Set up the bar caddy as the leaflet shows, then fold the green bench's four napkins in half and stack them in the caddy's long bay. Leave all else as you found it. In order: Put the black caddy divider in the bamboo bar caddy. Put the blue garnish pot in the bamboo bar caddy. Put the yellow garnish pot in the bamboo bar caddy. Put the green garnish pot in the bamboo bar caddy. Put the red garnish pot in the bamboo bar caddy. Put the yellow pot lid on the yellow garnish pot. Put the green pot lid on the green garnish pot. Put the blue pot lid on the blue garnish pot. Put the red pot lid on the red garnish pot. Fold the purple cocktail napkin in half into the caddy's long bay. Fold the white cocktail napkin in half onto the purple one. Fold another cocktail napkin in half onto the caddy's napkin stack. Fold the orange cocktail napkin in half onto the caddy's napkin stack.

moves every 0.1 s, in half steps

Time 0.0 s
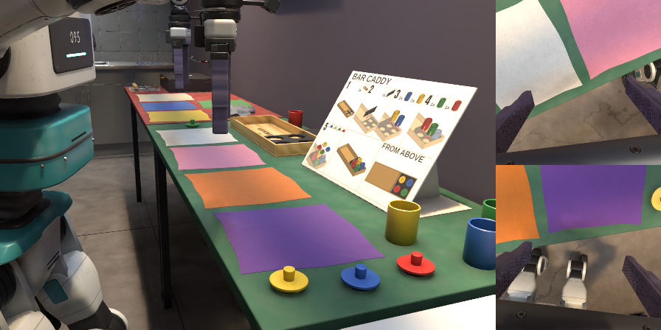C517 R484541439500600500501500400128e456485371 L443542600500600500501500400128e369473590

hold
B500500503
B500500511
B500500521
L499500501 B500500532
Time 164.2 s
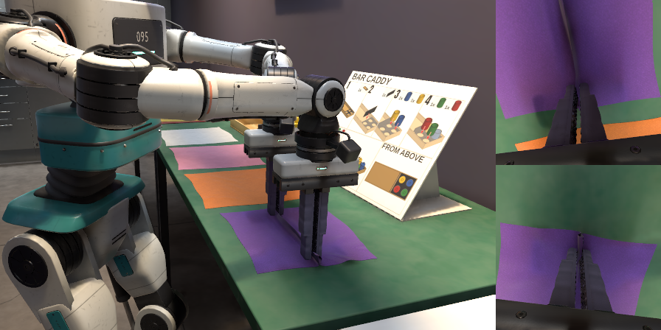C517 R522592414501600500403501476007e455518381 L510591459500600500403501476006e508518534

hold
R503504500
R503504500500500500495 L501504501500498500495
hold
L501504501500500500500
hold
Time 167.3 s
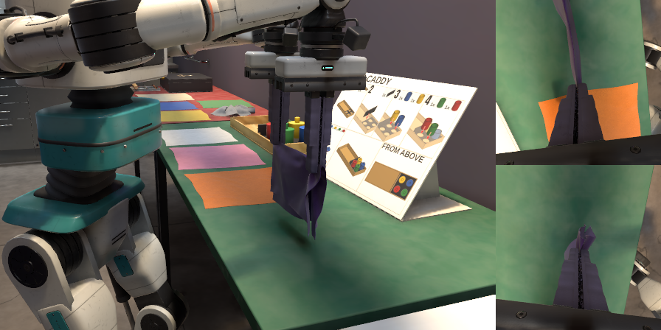C517 R522553414501600500403501476002e455501381 L510552459501600500403501475002e508498534

R500470500 L500470500
R500476500 L501478499
R500484500 L500484500
R500492500
hold
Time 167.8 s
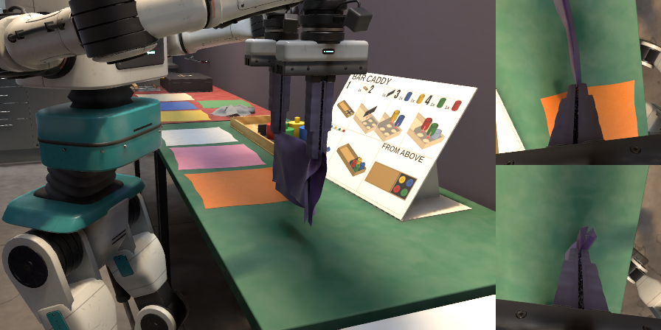C517 R522548414501600500403501476002e456499382 L510548459501600500403501475002e508496533

hold
hold
hold
hold
hold
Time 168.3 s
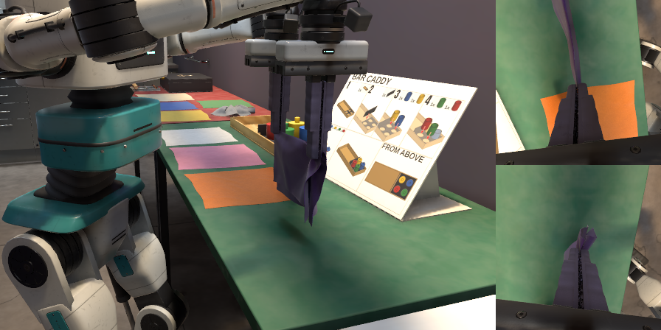C517 R522548414501600500403501476002e456499382 L510548459500600500403501475002e508496533

hold
hold
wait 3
R492498511500506500500 L501498513500506500500
R483496526500512500500 L502496530500512500500
R475492540500516500500 L500492542500516500500
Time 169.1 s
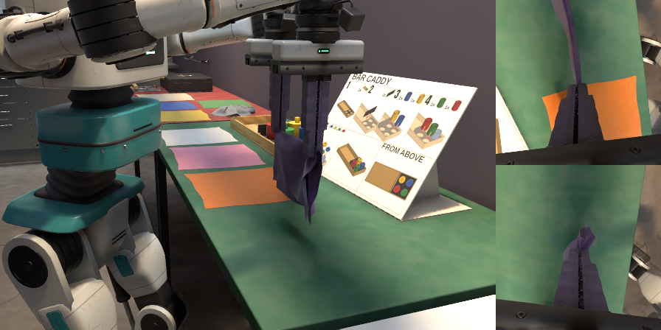C517 R521548415501600500402501479002e456498381 L510548461501600500402501478002e508496536

R472490548501520501500e500482503 L502492549500520500500
R468490553501522501500e499472504 L503492554501522501500e505490555
R465492555501522501500e500478506 L505492558501522501500e500476559
R464492557501522501500 L503490557500522500500e498478559
R465490558501524501500 L502490555500524500500
